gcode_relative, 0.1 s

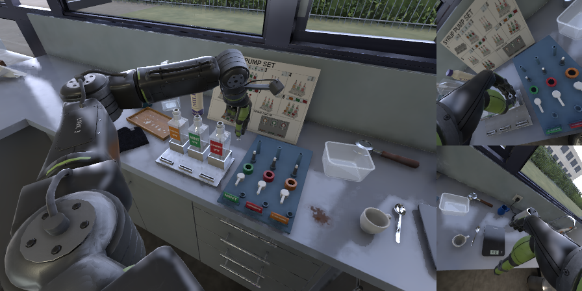R 585 -107 372, 0 0 -100, 100 0 0, 96, tips 15 -12 123, 21 106 124, 4 106 125, -13 107 122, -28 104 102. L 474 408 186, -18 -8 -98, -87 -45 20, 2, tips 16 -38 124, 24 -56 125, 6 -53 125, -10 -43 56, -22 -41 51. Base. Head 48 41. Camera 80 65 580, 50 56 -66, 74 -67 0

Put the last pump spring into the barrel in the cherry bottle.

T2 G91 G1 X0.7 Y19.1 Z8.4 A-0.6 B0.9 C-1.4 S0.0
